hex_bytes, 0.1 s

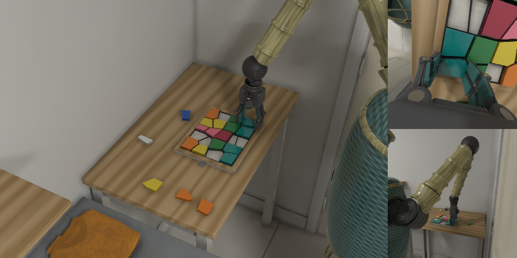R 200 1136 1339, 0 100 0, -85 0 52, 60. Base. Camera 1173, 0 66 75, 100 1 0

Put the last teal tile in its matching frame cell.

8047FF803800800800692800800800
